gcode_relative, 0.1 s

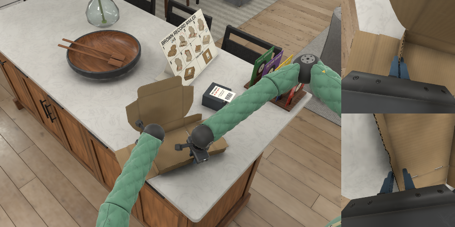R 701 97 962, 23 -5 -97, 95 -20 24, 25. L 876 230 953, 44 -6 -89, -15 -99 -1, 2. Base. Camera 141 614 2049, 56 -39 -73, -58 -82 0

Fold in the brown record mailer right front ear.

T1 G91 G1 X-8.2 Y-12.6 Z13.9 A0.3 B1.9 C-0.1 S0.5
T2 G91 G1 X-0.4 Y0.5 Z0.3 A0.0 B0.0 C0.0 S0.0
